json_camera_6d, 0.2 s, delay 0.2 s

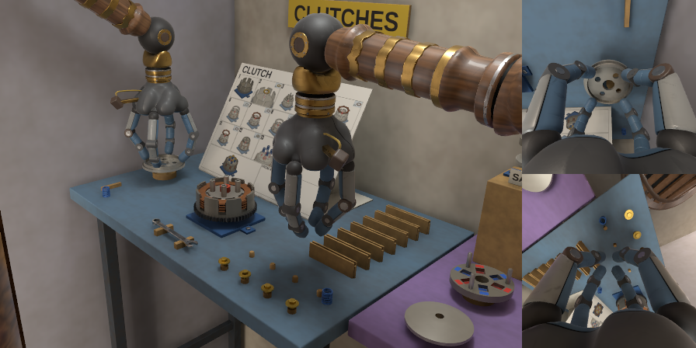R 77 77 832, -1 93 36, -85 -20 49, 24, tips 0 -22 179, 22 0 179, 0 22 178, -22 0 179. L -241 -50 1263, -2 93 36, -100 -5 8, 72, tips 0 44 179, 48 2 180, 2 -48 179, -47 -2 179. Base. Camera 1307, 1 -93 -36
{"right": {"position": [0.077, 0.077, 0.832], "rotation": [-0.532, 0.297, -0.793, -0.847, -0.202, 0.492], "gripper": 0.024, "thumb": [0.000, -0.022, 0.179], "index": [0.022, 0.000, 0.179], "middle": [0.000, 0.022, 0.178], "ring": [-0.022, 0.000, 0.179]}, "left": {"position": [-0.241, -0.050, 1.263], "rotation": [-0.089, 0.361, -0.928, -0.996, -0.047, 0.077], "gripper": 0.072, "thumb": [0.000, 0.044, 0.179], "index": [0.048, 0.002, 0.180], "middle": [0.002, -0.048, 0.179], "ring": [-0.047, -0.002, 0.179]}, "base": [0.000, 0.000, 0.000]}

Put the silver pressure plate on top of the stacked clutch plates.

{"right": {"position": [0.078, 0.077, 0.831], "rotation": [-0.532, 0.298, -0.793, -0.847, -0.202, 0.492], "gripper": 0.024, "thumb": [0.000, -0.022, 0.179], "index": [0.022, 0.000, 0.179], "middle": [0.000, 0.021, 0.178], "ring": [-0.021, 0.001, 0.178]}, "left": {"position": [-0.180, -0.055, 1.178], "rotation": [-0.143, 0.361, -0.921, -0.990, -0.068, 0.127], "gripper": 0.057, "thumb": [0.000, 0.019, 0.167], "index": [0.010, 0.000, 0.162], "middle": [0.000, -0.011, 0.162], "ring": [-0.010, 0.000, 0.161]}, "base": [0.000, 0.000, 0.000]}
